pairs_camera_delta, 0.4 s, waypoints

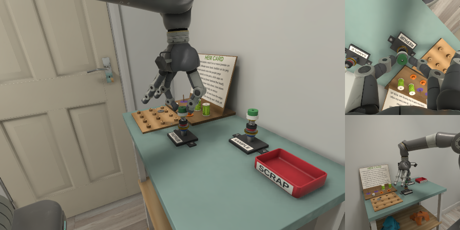R 29 -31 558, 8 92 38, -83 -16 54, 30, tips 0 -28 176, 30 122 160, 0 25 178, -30 122 160. Base. Camera 300, -8 -92 -38

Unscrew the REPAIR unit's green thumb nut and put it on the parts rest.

position x=+0 y=+0 z=+1 rotation rx=+3.5 ry=+42.6 rz=+17.6 grip=+1 thumb thumb_x=+0 thumb_y=+1 thumb_z=+0 index index_x=+0 index_y=+4 index_z=-3 middle middle_x=+0 middle_y=+0 middle_z=+0 ring ring_x=+0 ring_y=+4 ring_z=-3 | base forward=+0 left=+0 turn_left=+0.0
